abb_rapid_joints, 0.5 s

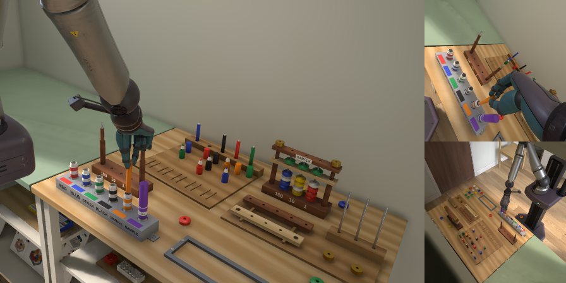R joints 87 46 54 133 0 7 -78, 363 -102 177, -1 -1 -100, 85 53 -1, 4, tips 15 37 124, 24 55 125, 6 58 125, -10 43 56, -22 42 51. Torso joints 761. Base. Camera -161 -701 616, 75 51 -42, 60 -79 11
MoveAbsJ [87.1,45.9,53.9,133.3,0.2,6.7,-78.4], vmax, fine, tool0;
g_MoveTo 4.4;
Set_thumb [15.2,36.9,123.7];
Set_index [23.7,55.0,125.0];
Set_middle [5.8,57.6,124.9];
Set_ring [-10.1,43.4,55.6];
Set_little [-21.8,41.9,50.9];
Set_torso [761.0];
Set_base [0.0,0.0,0.0];

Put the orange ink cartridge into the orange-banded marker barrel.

MoveAbsJ [85.2,48.5,51.4,132.9,-0.9,4.4,-79.1], vmax, fine, tool0;
g_MoveTo 0.0;
Set_thumb [16.1,46.1,120.8];
Set_index [22.6,50.4,123.4];
Set_middle [5.6,52.7,123.0];
Set_ring [-10.3,43.7,55.4];
Set_little [-21.3,41.6,51.4];
Set_base [-0.2,0.0,0.0];
